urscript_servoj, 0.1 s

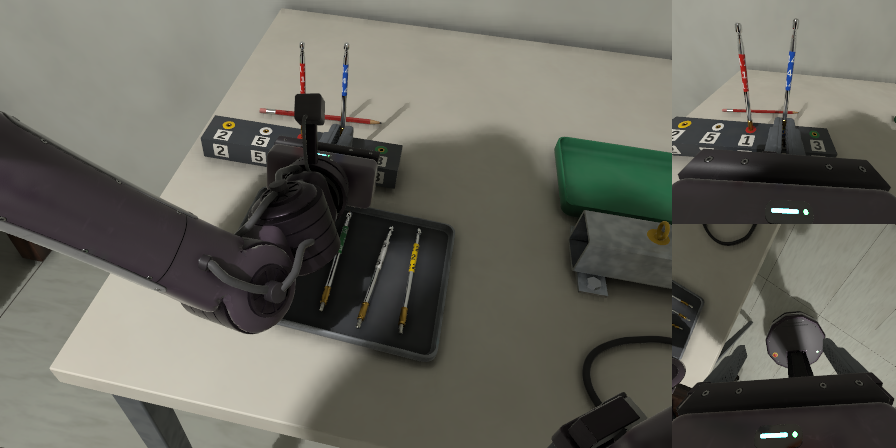R joints 7 -6 -44 98 0 -107 45, 368 71 185, 0 0 -100, 0 -100 0, 110. L joints 7 31 -43 46 57 -26 -112, 474 558 54, 59 77 -24, 80 -60 0, 5. Torso joints 902. Camera 248 114 441, 30 60 -74, 91 -42 3
servoj([0.1143, -0.1124, -0.7765, 1.7046, -0.0008, -1.8650, 0.7830]) # right
rq_move(0) # right
servoj([0.1207, 0.5329, -0.7555, 0.8052, 0.9880, -0.4544, -1.9585]) # left
rq_move(243) # left
set_torso([0.902])

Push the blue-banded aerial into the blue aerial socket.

servoj([0.1159, -0.1141, -0.7761, 1.7026, -0.0008, -1.8655, 0.7828]) # right
servoj([0.1279, 0.5213, -0.7565, 0.7826, 0.9788, -0.4483, -1.9503]) # left
rq_move(255) # left
